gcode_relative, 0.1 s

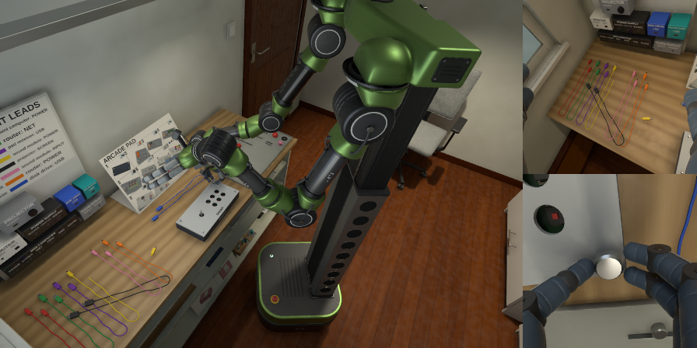R 485 -225 62, 2 0 -100, 84 -54 2, 24, tips 0 -22 145, 12 20 146, -12 19 146. L 598 166 522, 85 5 -53, -16 -93 -34, 126, tips 0 75 145, 12 -75 147, -12 -74 146. Base. Camera 372 811 1184, -8 -69 -72, -100 4 7

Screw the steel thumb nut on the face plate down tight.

T1 G91 G1 X-0.8 Y-0.2 Z0.0 A0.1 B0.2 C12.4 S23.6
